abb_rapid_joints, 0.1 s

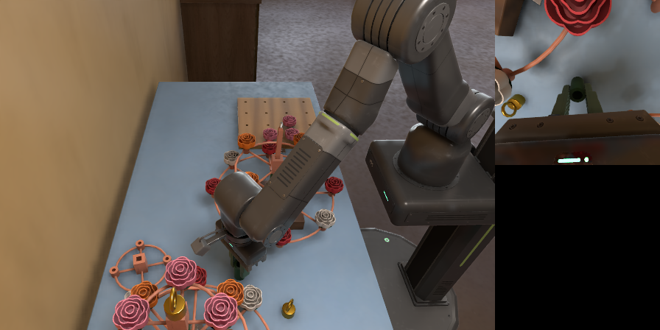R joints -33 57 79 0 45 -3, 556 246 38, 0 0 -100, 59 -81 0, 24. Torso joints 467. Base. Camera 571 662 727, -4 -73 -68, -100 4 2
MoveAbsJ [-33.1,56.8,78.7,-0.1,44.6,-2.8], vmax, fine, tool0;
g_MoveTo 23.6;
Set_torso [466.5];
Set_base [0.0,0.0,0.0];

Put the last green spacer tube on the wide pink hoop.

MoveAbsJ [-33.1,56.0,78.8,-0.1,45.3,-2.8], vmax, fine, tool0;
g_MoveTo 18.7;
Set_base [-0.1,-0.2,0.0];
